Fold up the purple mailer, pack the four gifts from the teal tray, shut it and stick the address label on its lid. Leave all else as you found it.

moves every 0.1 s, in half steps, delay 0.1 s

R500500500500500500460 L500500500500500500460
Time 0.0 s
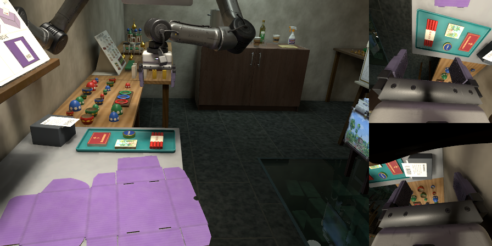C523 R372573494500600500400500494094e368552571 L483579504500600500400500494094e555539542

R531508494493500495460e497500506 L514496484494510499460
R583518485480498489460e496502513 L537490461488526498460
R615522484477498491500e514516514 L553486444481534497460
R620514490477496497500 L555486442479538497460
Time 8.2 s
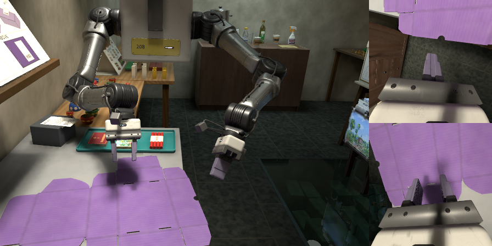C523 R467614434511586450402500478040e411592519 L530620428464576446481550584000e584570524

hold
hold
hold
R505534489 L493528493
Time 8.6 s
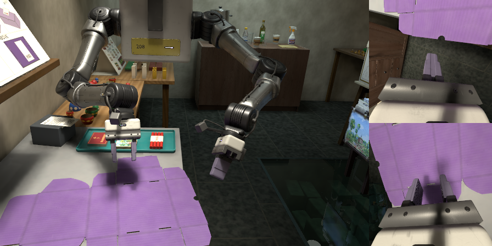C523 R466614434511586450402500478040e407588516 L530620428464576446481550584000e584570524

R507566477 L486556486
R508576473 L482568484
R508566473 L484560486
R507550481 L491536491
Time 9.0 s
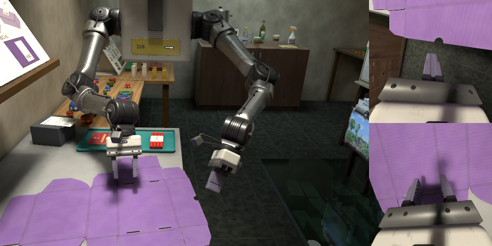C523 R468626429511586450402500478040e412589517 L527632425463576447481550584000e577575523

R505536489 L498514498
R501526496
R500522500
R500516500
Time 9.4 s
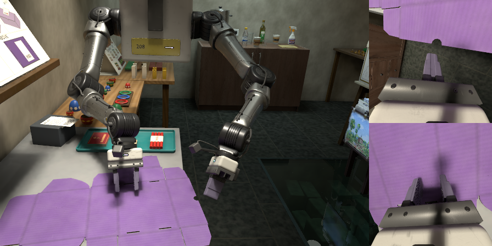C523 R469633427511586450402500478040e417589517 L526635425463576446481550584000e574577522

hold
hold
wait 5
L492520487
R500518500 L482542472
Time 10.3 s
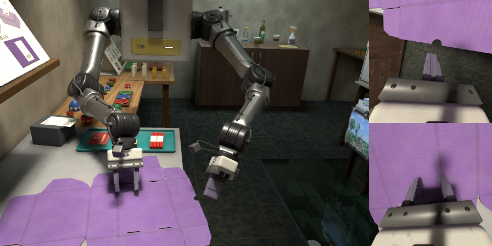C523 R469633426511586450402500478040e417589517 L526635424463576446480550584000e574577522

L475548467
L480540468
L487520478500502500500
L490498487498502502500
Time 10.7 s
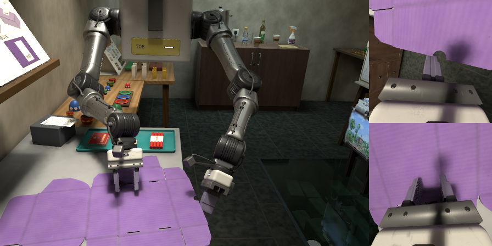C523 R469633426511586450402500478040e417589517 L522643418463576446481550584000e559581517

L499476494499504506500
L497460496497506508500
L494452497497506510500
L485452496498508512500
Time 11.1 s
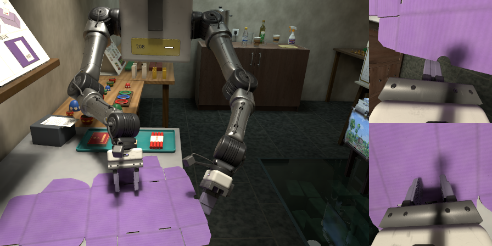C523 R469633426511586450402500478040e417589517 L521640416459574447481550584000e557580516

L477452495498506512500
L469454494497504508500
L465458493500500500500e500474488
L461466493503494492500
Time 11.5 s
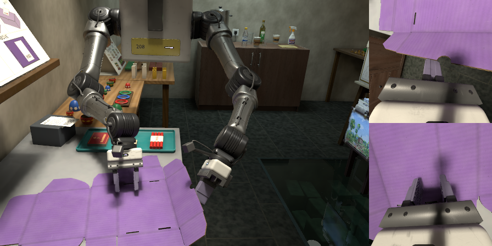C523 R469633426512586450403501478040e417589517 L516630415451570448481550584000e559578516

L456474492502492488500
L453484492502492486500
L449494495502492486500
L449504495504492487500
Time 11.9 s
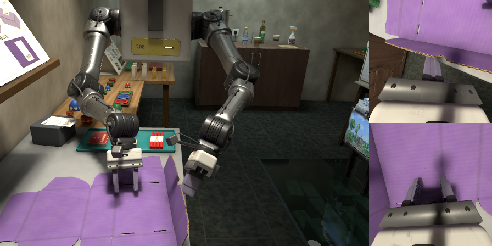C523 R468633426511586450402500478040e417589517 L508624412460574447481550584000e555572512

L451516495504494487500
L457520496503494490540
L491500507504496501500
L526468517508498511500
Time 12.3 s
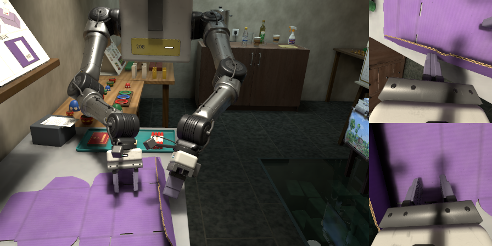C523 R468633426511586449402500478040e417589517 L498625411469579446481550584000e544570509

L532442524516492516500
R501514508 L504432530526484517500e542464496
R498494512502500500500 L477446539537476517500
R490472517504502499540 L466474549541472517500
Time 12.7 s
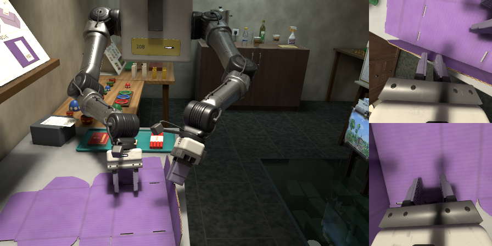C523 R468633426511585449402500478040e417589517 L501614415465581453471538588022e554565509

R468462517510504501540e463490495 L456508548536474515500
R443470514516508500540e455486494 L449532537530478514500
R421484513522514499540 L449554525524486511500
R411492514528516498540 L456568518515490506500
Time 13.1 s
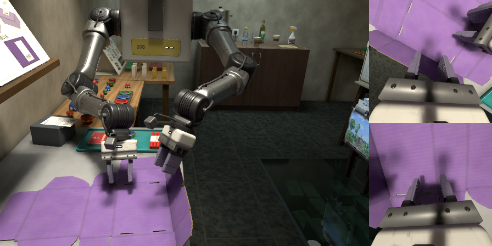C523 R462627429510589455402501481040e410588516 L492614424463587469451510587040e552565508

R407496513530516500540 L469570510508494503500
R404496507530516500538 L479562507506496503500
R403496499530516500500 L488550502
R405496497530516500500 L496544501
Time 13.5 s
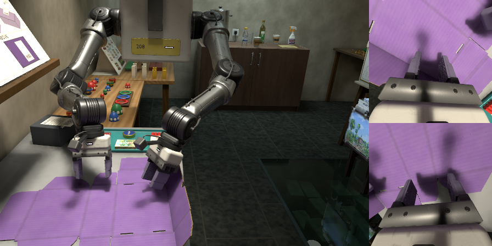C523 R442626432506596474400505494074e401585516 L485628427461588474446500584040e542571509

R407496497530516500500 L500530500
R415502496528516498500 L502518500
R443522496518512500500
R474538500510506501500
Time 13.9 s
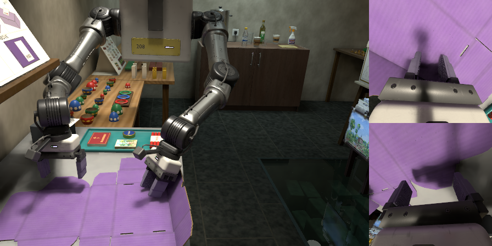C523 R422625431505600495400506507094e398578512 L484633427460588475446500584040e538573510

R494530503
hold
R498502502
hold
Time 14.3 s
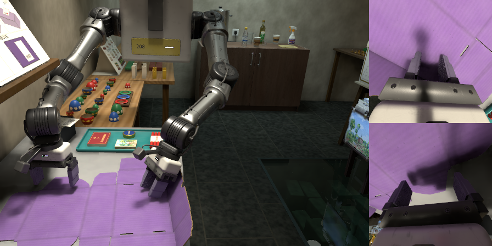C523 R419630431505600500401505510094e401576511 L484633427460588475446500584040e538573510

hold
R499504510500508500500
R498508518500514500500
R500516516500510500500
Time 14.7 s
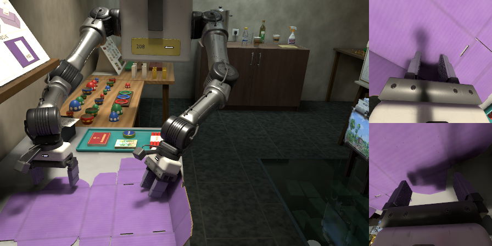C523 R419631432505600500401505512094e400578512 L484633427460588475446500584040e538573510

R505520505
R508522499
R508520499
R510512499
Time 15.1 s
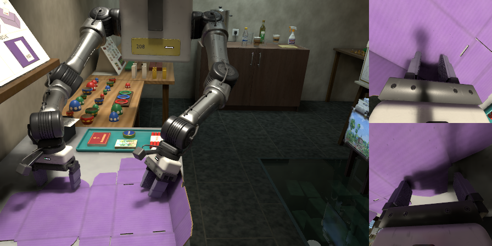C523 R419635433505600499402505517094e400580513 L484633427460588475446500584040e538573510

R514508500500500500500
R520508499
R524506499
R520506499
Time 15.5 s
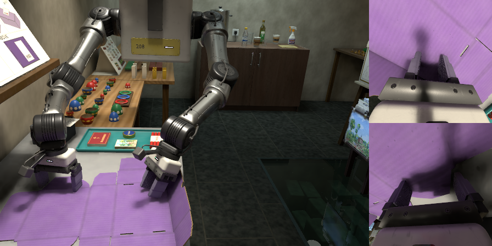C523 R420635433503600500402503518094e402580513 L484633427461588475446500584040e538573510

hold
R512500502499498494500
R512492502497496494500
R512488502487496496500
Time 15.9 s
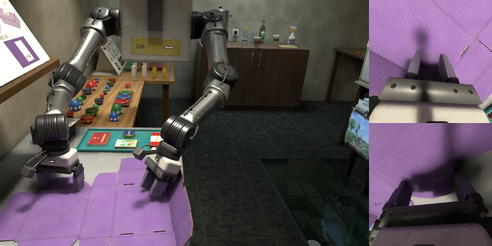C523 R422635433503600499402503518094e403580512 L485633426461588475446500584040e538573510

R510486503475496497500
R509488505470496500500e448536533
R509488505468496500500
R509488505468496500500
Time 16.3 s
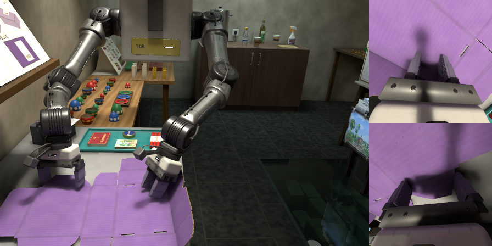C523 R422633433503599485401505515094e395585517 L485633426461588475446500584040e538573510

R509486507468496502500
R509484507466496503500
R509482507468496502500
R509488505480498501500
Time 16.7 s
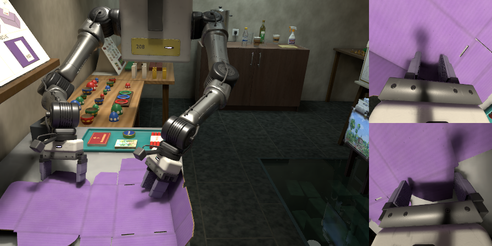C523 R423629433501592461401506511094e386591525 L485633426461588475446500584040e538573510

hold
hold
R515474506492494503500
R525446507482490504500
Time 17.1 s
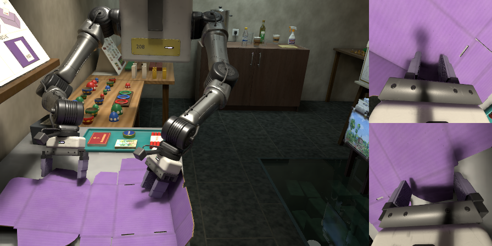C523 R423628433500588453401506510094e384593527 L485633426461588475446500584040e538573510

R534436510476488503500
R536438511474486502500
R540440513476486501500
R542444514478486499500e488494502
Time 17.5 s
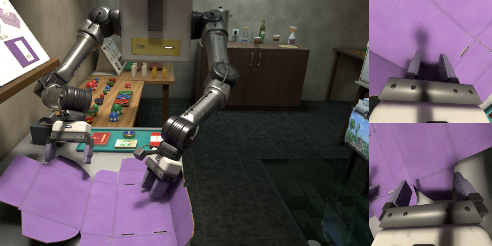C523 R428615435501580440400503503094e381593528 L485633426461588475446500584040e538573510

R547448516484484498500e494492497
R549450516490484497500
R553452515494484499500
R555454517498486498500
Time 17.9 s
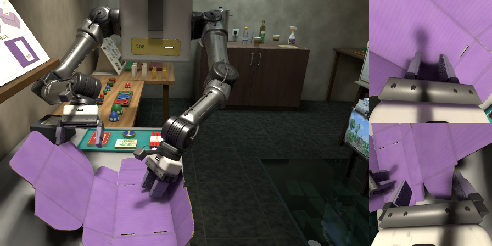C523 R436603437507571430400502492094e380591528 L485633426461588475446500584040e538573510

R562462514500488498500
R568472513500490500460
R564486513500494500460
R553500515502498498460
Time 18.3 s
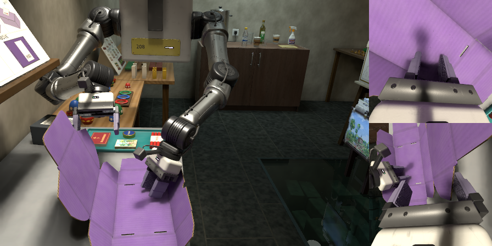C523 R449595439513570430401502484094e386590523 L485633426461588474446500584040e538573510

R539512517
R529520518500502500500
R524522515501502504460
R520522511499502508460
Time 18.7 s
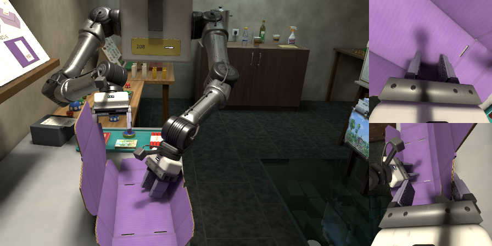C523 R458596442513571430401503484076e392592523 L485633426461588475446500584040e538573510

R515520508498502512460
R515520506498500514460
R513518504498500516460
R515520504498500518500
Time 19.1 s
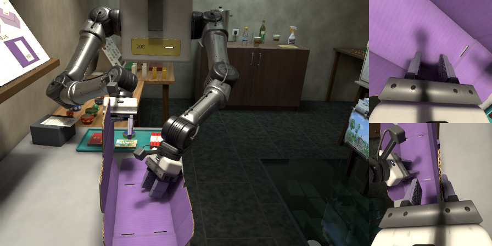C523 R462600444507570429401495485040e396593522 L485633426461588474446500584040e538573510

R527518506498500518500e527492488
R540518509498498516500
R544518508498498516500
R540524509498500516500
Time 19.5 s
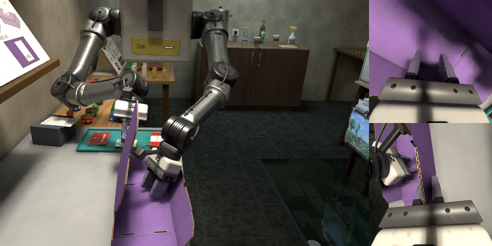C523 R468604445497569428403481486010e401591520 L485633426461588475446500584040e538573510

R536526509498500514500
R525524507501500506497
R482506500505500479500
R437486495510498452516
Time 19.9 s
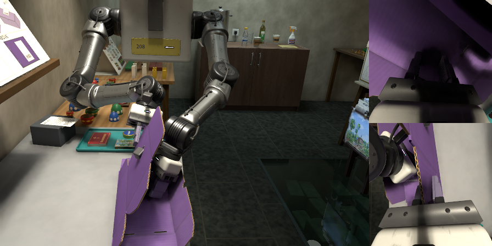C523 R476607446489567426406470486011e410591519 L485633426461588475446500584040e538573510

R408478490509498446500e399514530
R406478493508500455528
R414480506506500471500
R422480523501500490532
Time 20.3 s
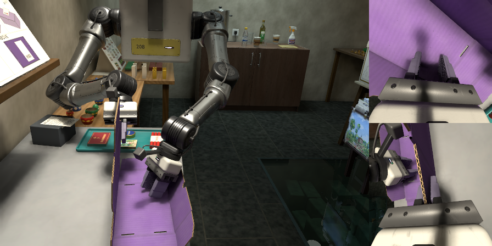C523 R460603444512571430401502485006e392594524 L485633426461588475446500584040e538573510

R437476541497500506500
R452472549498500518500
R474480534498500514500
R492492513499500506500
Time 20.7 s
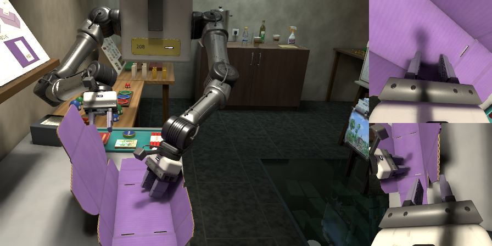C523 R446597451511571430401501485038e380593529 L485633426461588474446500584040e538573510

hold
hold
hold
hold
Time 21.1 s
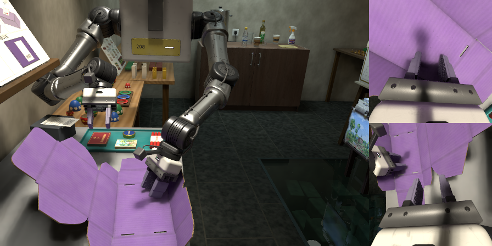C523 R445596452509571430401498485038e379593530 L485633426461588474446500584040e538573510

R498502502
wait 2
L505486503502498502500
L514456502506492503500
R500500502 L527424502515478508500e551464491
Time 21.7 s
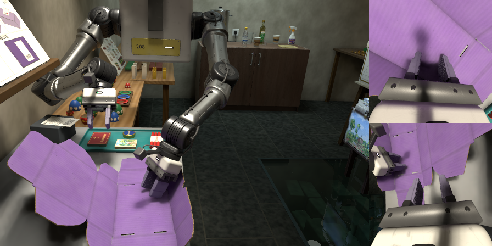C523 R445596452509571430401498485038e379593530 L485632427460588475446499584040e539573510

L537414507526462513500e561458492
L544428514536448515500
L547450520543440518500
L548470526547434522500
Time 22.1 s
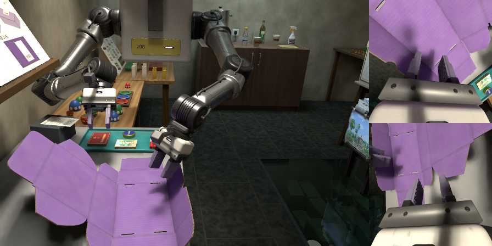C523 R445596453509571430401498485038e378593530 L492616428459589480426481565040e551566508

L552488525550432523500
L558516522550430523500
L555538519547434522500
L534530512530458514500
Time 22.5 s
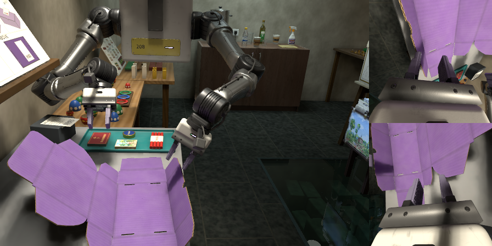C523 R445596453509571430401498485038e378593530 L504613433452587490412453510040e561567512

L510512503
L500500498
hold
L498504500500500500480
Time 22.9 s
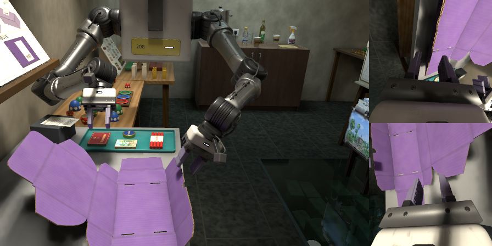C523 R445596453509571430401498485038e378593530 L508617434448585492416447487040e563570513

L488520500
L477536497500500498500
L473542498
L477536497500500500462
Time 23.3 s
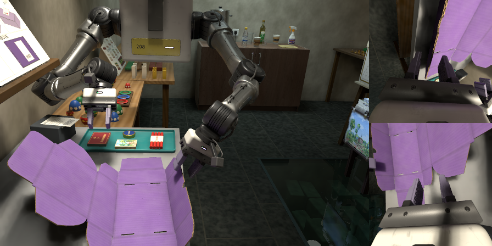C523 R445596453509571430401498485038e378593530 L506621434448585492416448487038e560572513

L488522498
hold
hold
hold
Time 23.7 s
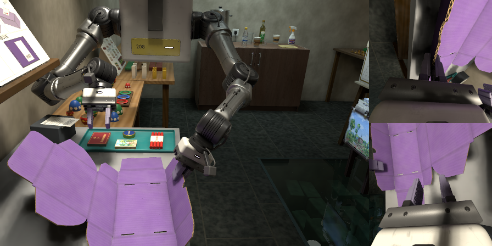C523 R445596453509571430401498485038e378593530 L503626434448585492416448487003e556574513

hold
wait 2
L498500502500498498500
L490500514503486490500e518492502
L481498525504474483500
